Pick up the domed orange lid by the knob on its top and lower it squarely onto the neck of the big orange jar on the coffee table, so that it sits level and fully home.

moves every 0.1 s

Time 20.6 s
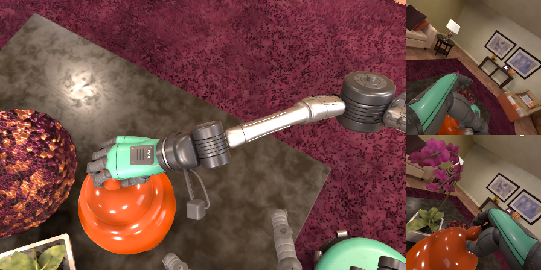C567 R457693310455589497411455496032t515524624i521571626m504571625r487567622l473568609e575686347 L505609270463529588592498540096t515512623i521394624m504394625r487393622l472396602e515642173

Ri500505500r500509500l500509500
Ri500502500r500507500
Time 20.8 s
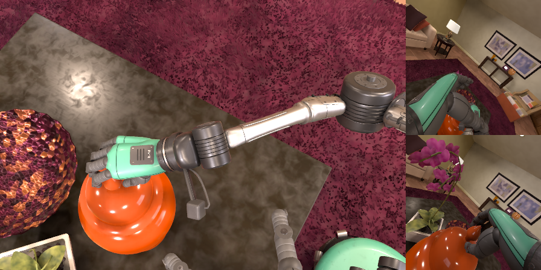C567 R457693310455589497411455496038t515521624i521574626m504573625r487571622l473573610e575686347 L505609270463529588592499540096t515512623i521394624m504394625r487393622l472396602e515642173

hold
R500500500t500497500i500501500m500502500r500503500l500503500
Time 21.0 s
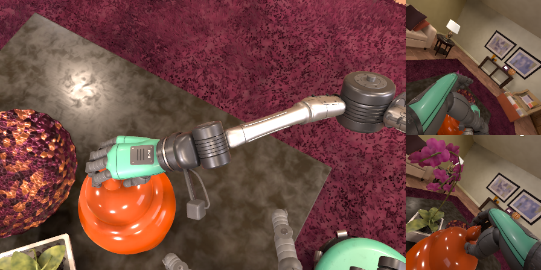C567 R457693310455589497411455496040t515520624i521574626m504574625r487575622l473577609e575686347 L505609270463529588592499540096t515512623i521394624m504394625r487393622l472396602e515642173

R501497500t500492500i500507500m500507500r500508500l500507500
R502492500t500490500i500509500m500509500r500509500l500509500
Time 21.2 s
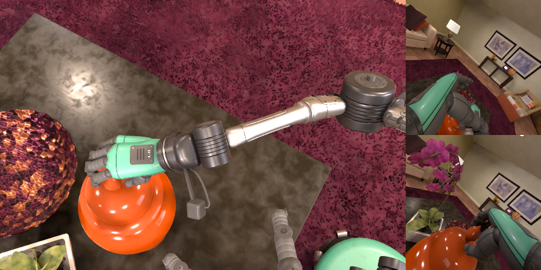C567 R457692310455589498411455496049t515515624i521578626m504579625r487580622l473581610e575686347 L505609270463529588592499540096t515512623i521394624m504394625r487393622l472396602e515642173

R505484500
R507476500
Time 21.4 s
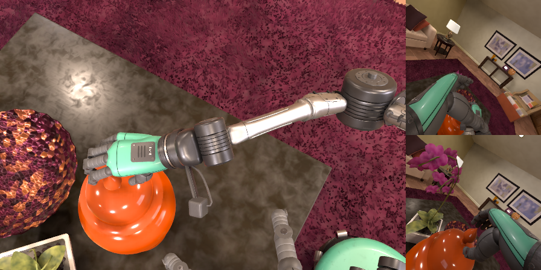C567 R458690310455589498411455496057t514511624i521582626m504583625r487583622l473586609e575685348 L505609270463529588592499540096t515512623i521394624m504394625r487393622l472396602e515642173

R512468500
R518462500
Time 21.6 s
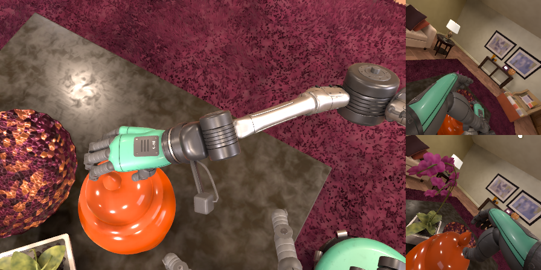C567 R460683310455589498411455496059t515510624i521583626m504584625r487584622l473586609e575682349 L505609270463529588592499540096t515512623i521394624m504394625r487393622l472396602e515642173

R525462501
R529466502
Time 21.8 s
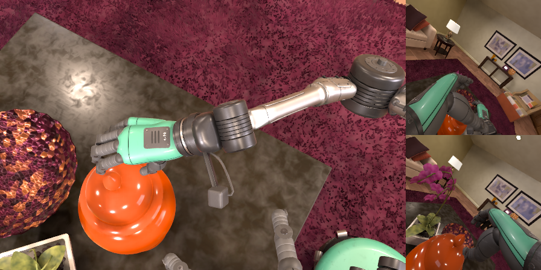C567 R467673311455589498411455496059t515509624i521583626m504584625r487584622l473586609e577679352 L505609270463529588592499539096t515512623i521394624m504394625r487393622l472396602e515642173

R524478502
R515488501
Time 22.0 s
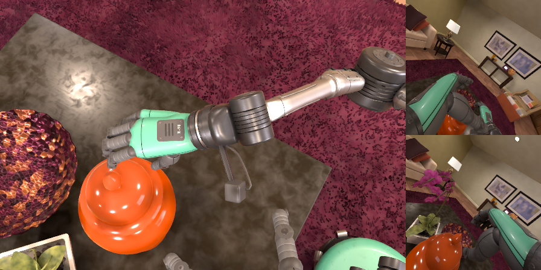C567 R471669311455589498411455496059t515509624i521583626m504584625r487584622l473586609e579677355 L506609270463529588592499539096t515512623i521394624m504394625r487393622l472396602e515642173

R506497500
hold
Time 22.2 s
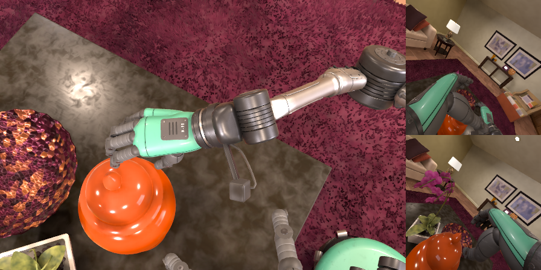C567 R472668311455589498411455496059t515509624i521583626m504584625r487584622l473586609e580677355 L505609270463529588592499540096t515512623i521394624m504394625r487393622l472396602e515642173

hold
hold
hold
hold
hold
hold
R500501500
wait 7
R500501500
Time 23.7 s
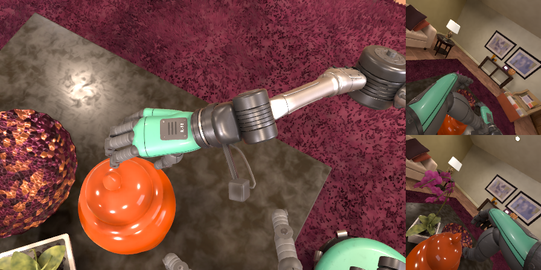C567 R472668311455589498411455496059t515509624i521583626m504584625r487584622l473586609e580677355 L505609270463529588592499540096t515512623i521394624m504394625r487393622l472396602e515642173

Re497500497
hold
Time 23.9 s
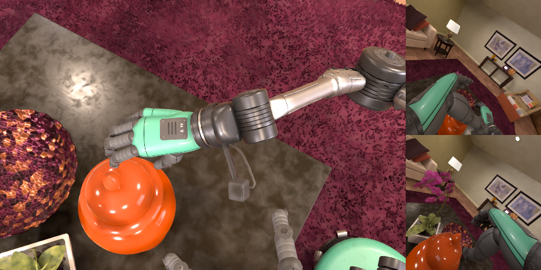C567 R472668311455589498411455496059t515509624i521583626m504584625r487584622l473586609e579677355 L505609270463529588592499540096t515512623i521394624m504394625r487393622l472396602e515642173

hold
hold
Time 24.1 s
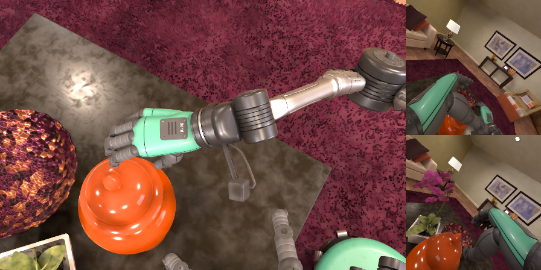C567 R472668311455589498411455496059t515509624i521583626m504584625r487584622l473586609e579678354 L505609270463529588592499540096t515512623i521394624m504394625r487393622l472396602e515641173

hold
hold
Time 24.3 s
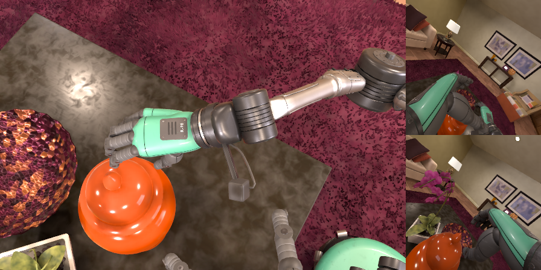C567 R472668311455589498411455496059t515509624i521583626m504584625r487584622l473586609e579678354 L505609270463529588592499540096t515512623i521394624m504394625r487393622l472396602e515642173

done
